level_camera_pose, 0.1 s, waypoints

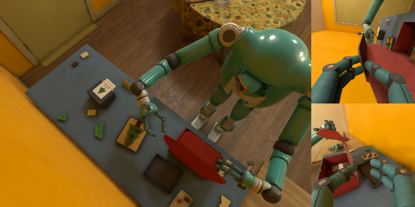R 41 911 243, 45 23 -86, -89 1 -46, 28, tips 0 -23 146, 12 22 146, -12 22 147. L 296 865 91, -87 -3 49, 1 100 8, 2, tips 0 11 145, 12 -11 147, -12 -5 145. Base. Camera 1093, 3 92 39, 100 -3 0
R510728311545523414411501454028t500500500i500500500m500500500 L574716273413497549501600508002t500500500i500500500m500500500 B500500500

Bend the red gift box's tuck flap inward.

R510728311545523414411501454027t500501500i500499500 L578713265412502547524587542017t500509500i500491499m500487501
